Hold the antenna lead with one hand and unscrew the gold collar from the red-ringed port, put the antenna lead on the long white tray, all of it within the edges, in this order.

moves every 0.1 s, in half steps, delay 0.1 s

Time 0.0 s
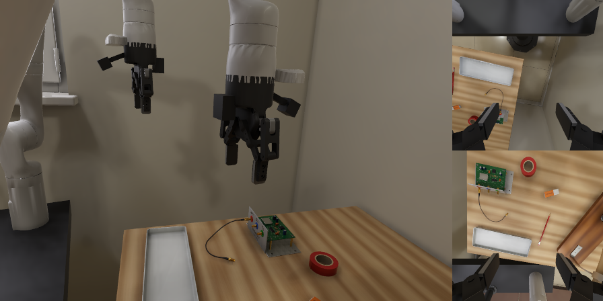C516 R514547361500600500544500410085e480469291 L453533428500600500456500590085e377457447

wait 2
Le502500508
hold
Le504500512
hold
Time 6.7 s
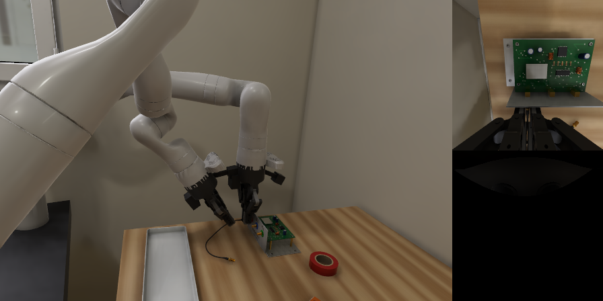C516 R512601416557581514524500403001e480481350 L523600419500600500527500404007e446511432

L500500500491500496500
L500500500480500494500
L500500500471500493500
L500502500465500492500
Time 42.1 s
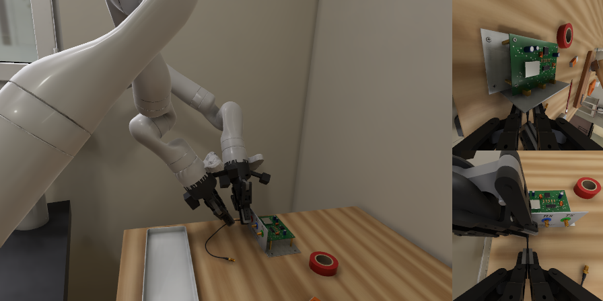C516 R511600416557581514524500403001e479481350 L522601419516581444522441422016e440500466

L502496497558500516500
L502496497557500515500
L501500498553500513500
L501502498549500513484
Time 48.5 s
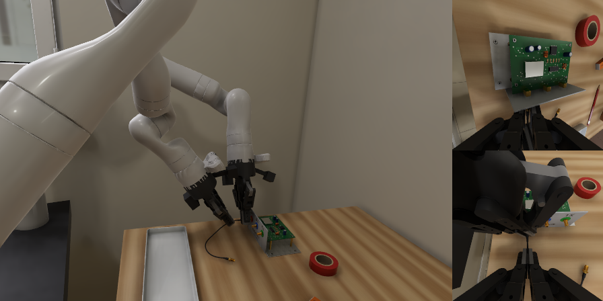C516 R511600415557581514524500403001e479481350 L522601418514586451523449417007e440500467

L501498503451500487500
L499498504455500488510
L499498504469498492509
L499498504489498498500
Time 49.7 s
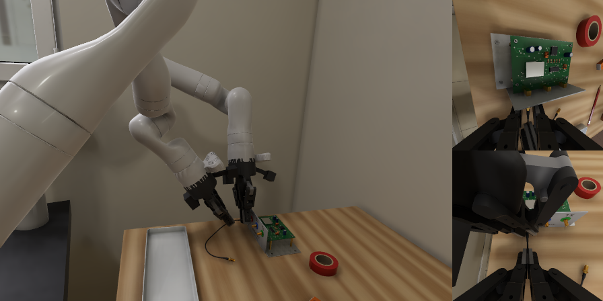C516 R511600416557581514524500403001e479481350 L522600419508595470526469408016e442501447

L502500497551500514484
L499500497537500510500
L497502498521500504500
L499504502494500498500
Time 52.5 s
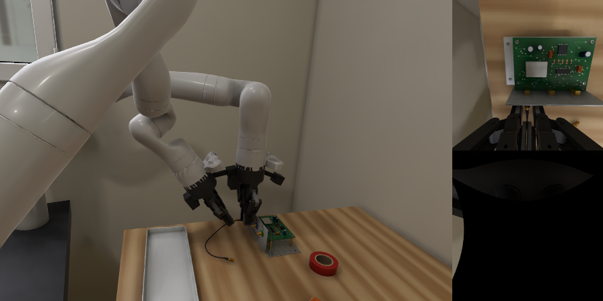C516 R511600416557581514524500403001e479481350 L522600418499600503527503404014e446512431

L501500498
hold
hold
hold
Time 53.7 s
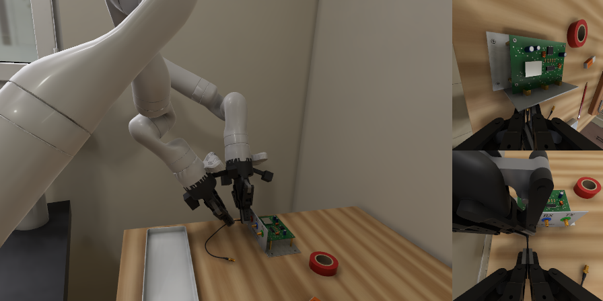C516 R511601415557581514524500403001e479481350 L522601419516580442521440423007e440500471

L500502500451500487510
L500502500462500489509
L500500500480500494500
L500502500509500504500
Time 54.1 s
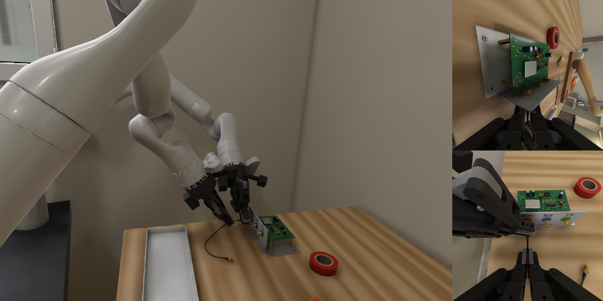C516 R511601416557581514524500403001e479481350 L522601419522559422515419443007e439510490

L501500498536500511500
L501498496551500514500
L500498500555500514500
L500498500555500514500
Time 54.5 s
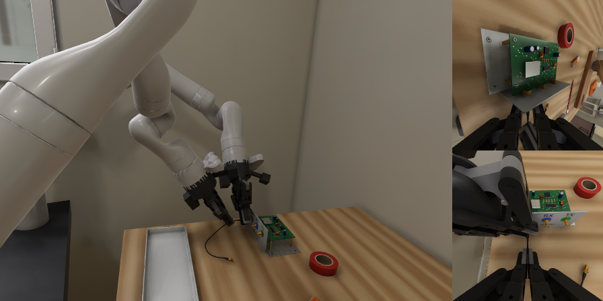C516 R511601416557581514524500403001e479481350 L522601419514584448522446419016e440500469

L500498500558500516500
L501498498558500516500
L502498497555500514500
L500502500552500515500
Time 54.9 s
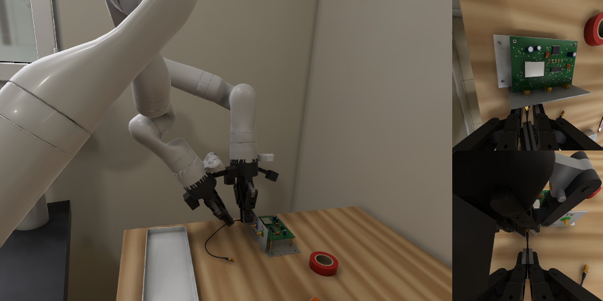C516 R511601416557581514524500403001e479481350 L523600419505598481526480406016e443503443

L499502497543500511484
L499502497527500506500
L501502503506500502500
L499502504482500495500
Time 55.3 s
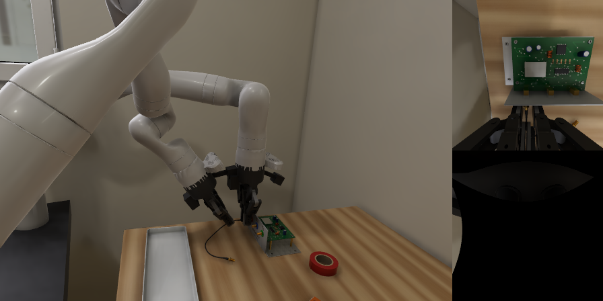C516 R511601415557581514524500403001e479481350 L522600418500600500527500404007e446511433

L500500500462500489500
L499502502449500486500
L499502502445500486500
L499502502445500486500
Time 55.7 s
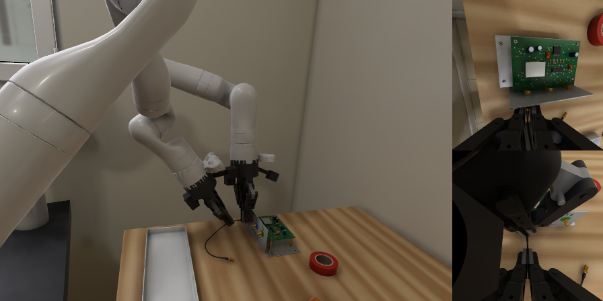C516 R511601415557581514524500403001e479481350 L522600419510593465525463410007e441499454

L498502499448500488500
L498502499451500487500
L498504499449500486500
L498502499453500488510
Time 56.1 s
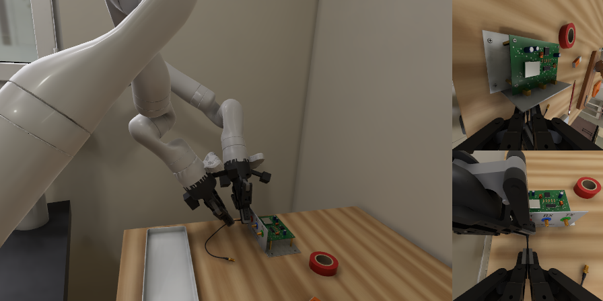C516 R511601416557581514524500403001e479481350 L522601419520570432518429432007e439504481

L500502500469500492509
L500500500491500499500
L498502499522500507500
L499502497545500512500
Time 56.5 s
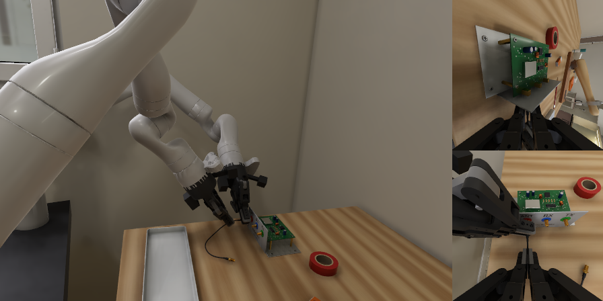C516 R511601416557581514524500403001e479481350 L522601419520565427518424438014e440508486

L501498496552500515500
L502498501555500514500
L503496499555500514500
L502496497557500515500
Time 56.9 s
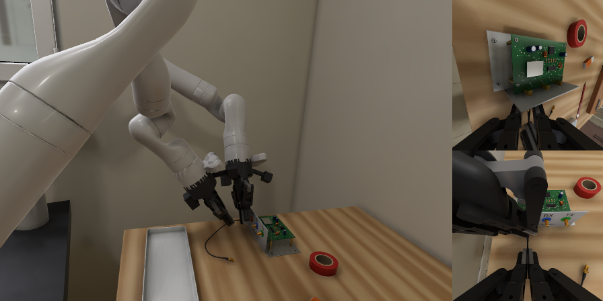C516 R511601416557581514524500403001e479481350 L522601419512589456524455414016e440499460

L501498498557500515500
L501500498553500513500
L501502498551500514484
L499500497537500510500
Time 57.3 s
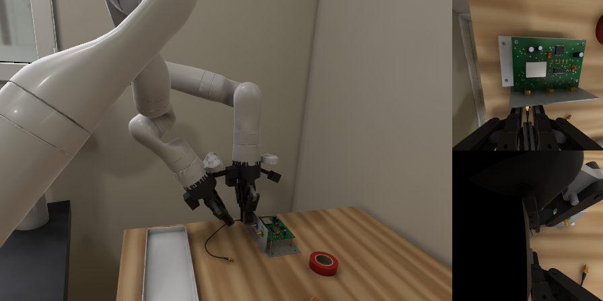C516 R511601416557581514524500403001e479481350 L523600419502600493527493404016e445507437

L498500496521500504500
L499502504497500498500
R500500500 L502502501471500493500
L502502501454500489500
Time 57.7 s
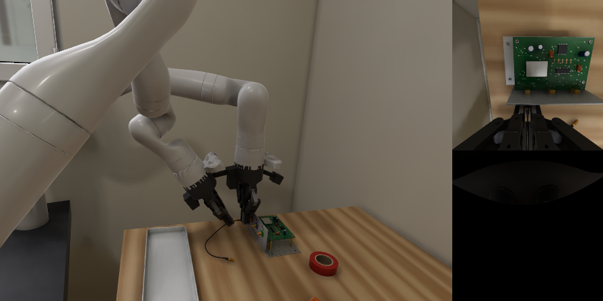C516 R511601415557581514524500403001e479481350 L522600418502600491527491404007e444506438

L502504501448500485500
L500504500444500483500
L500504500445500486500
L500504500448500488500
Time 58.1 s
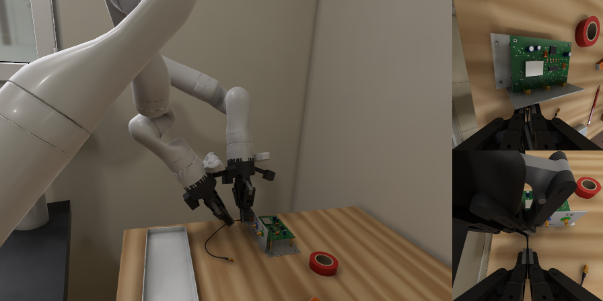C516 R511601415557581514524500403001e479481350 L522600419515584447522445419007e440499464

L500504500451500487500
L500504500451500487500
L500504500459500490510e503554588
L501502498476500494509
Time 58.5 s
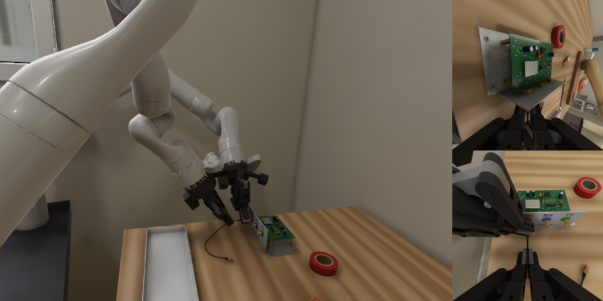C516 R511601416557581514524500403001e479481350 L522601419521562425516422440007e439509488

L501502498502500501500
L499502497532500509500
L499502497549500513500
L502500497552500515500
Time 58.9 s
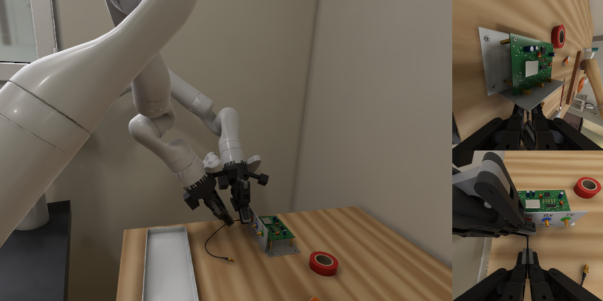C516 R511601416557581514524500403001e479481350 L522601419518574435519433428017e440503477

L503498502554498516500
L502494497557500515500
L501496496560500515500
L502498497555500514500
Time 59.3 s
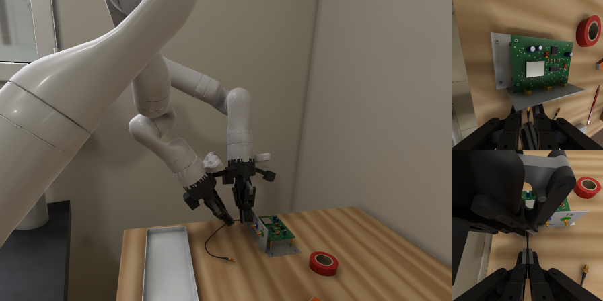C516 R511601416557581514524500403001e479481350 L522600419508595470526469408016e441500450

L499500497551500514500
L500502500547500512484
L499500494531500508500
L498502499517500504500
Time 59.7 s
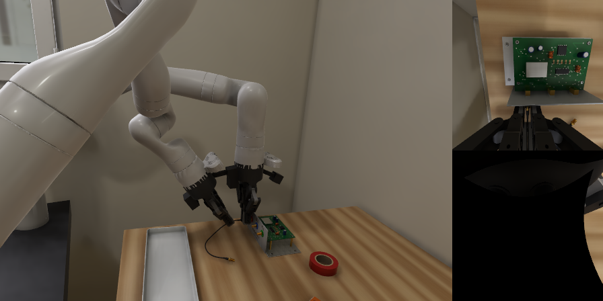C516 R511601415557581514524500403001e479481350 L522600418500600500527500404007e446510432

L498500499
hold
hold
L500502500482500495500
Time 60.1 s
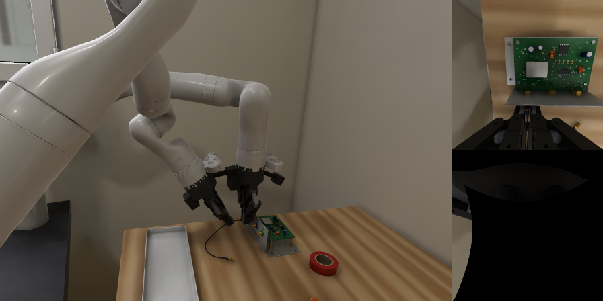C516 R511601415557581514524500403001e479481350 L522600418500600503527503404007e446511431

L500502500463500490500
L499502502451500487500
L499502502447500487500
L497502501445500486500
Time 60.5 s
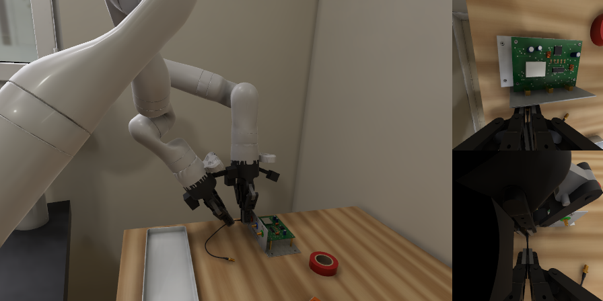C516 R511601415557581514524500403001e479481350 L522600419509594469525467409007e441499451

L498504499448500488500
L498504499450500489500
R500500500 L498504499449502486500
L498504499449500486510
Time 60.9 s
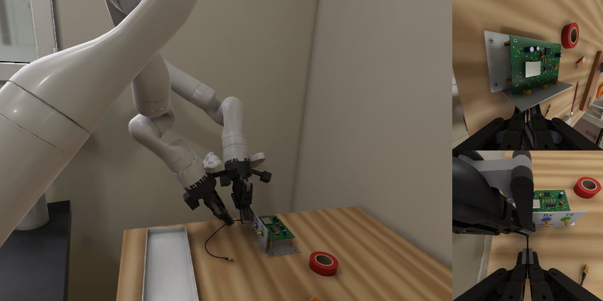C516 R511601415557581514524500403001e479481350 L522601419519573434519432429007e439503478

L498502499463500490509
L498502499482500495500
L499502497509500504500
L500502500536500511500
